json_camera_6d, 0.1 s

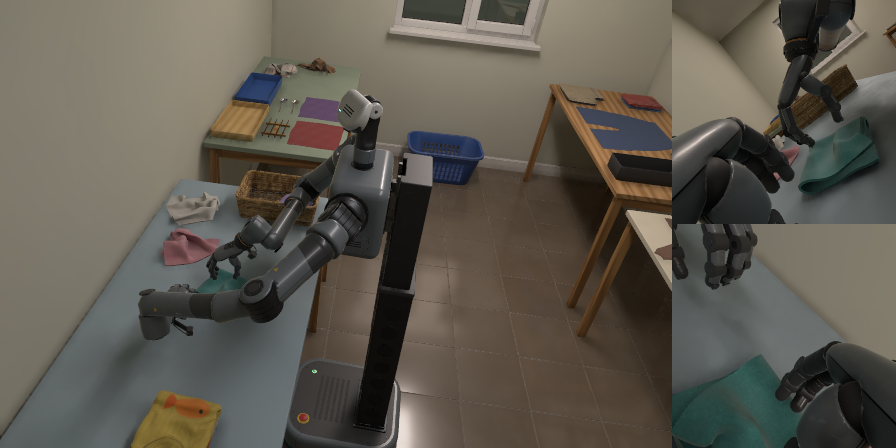R -377 173 1854, -9 81 57, -100 -7 -5, 51, tips 17 13 123, 27 80 125, 6 81 124, -16 81 121. L -464 256 1704, -1 38 92, -15 91 -38, 40, tips 17 -19 124, 26 -75 124, 6 -75 125, -15 -75 121. Base. Camera 2098, 9 -82 -57
{"right": {"position": [-0.377, 0.173, 1.854], "rotation": [0.002, 0.576, -0.818, -0.996, -0.074, -0.054], "gripper": 0.051, "thumb": [0.017, 0.013, 0.123], "index": [0.027, 0.080, 0.125], "middle": [0.006, 0.081, 0.124], "ring": [-0.016, 0.081, 0.121]}, "left": {"position": [-0.464, 0.256, 1.704], "rotation": [0.989, 0.138, -0.048, -0.145, 0.914, -0.380], "gripper": 0.040, "thumb": [0.017, -0.019, 0.124], "index": [0.026, -0.075, 0.124], "middle": [0.006, -0.075, 0.125], "ring": [-0.015, -0.075, 0.121]}, "base": [0.000, 0.000, 0.000]}

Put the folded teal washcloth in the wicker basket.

{"right": {"position": [-0.376, 0.164, 1.858], "rotation": [0.129, 0.577, -0.807, -0.986, -0.015, -0.169], "gripper": 0.051, "thumb": [0.017, 0.013, 0.123], "index": [0.027, 0.081, 0.125], "middle": [0.006, 0.081, 0.124], "ring": [-0.015, 0.081, 0.121]}, "left": {"position": [-0.464, 0.256, 1.704], "rotation": [0.989, 0.138, -0.048, -0.146, 0.913, -0.380], "gripper": 0.040, "thumb": [0.017, -0.019, 0.124], "index": [0.027, -0.075, 0.124], "middle": [0.006, -0.074, 0.125], "ring": [-0.015, -0.075, 0.121]}, "base": [0.000, 0.000, 0.000]}
